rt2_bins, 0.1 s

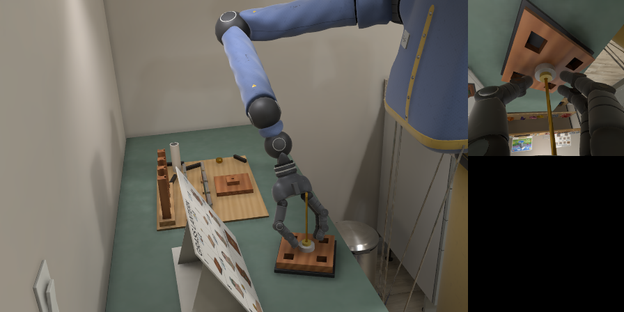R 477 153 71, -20 43 -88, -97 -22 12, 48, tips 0 -36 176, 15 35 178, -15 34 178. Base. Camera 707 1293 850, -4 -91 -41, -100 7 -6

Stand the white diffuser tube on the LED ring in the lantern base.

0 129 125 134 128 128 128 174 128 128 128 128 128 128 128 128 128 128 128 128
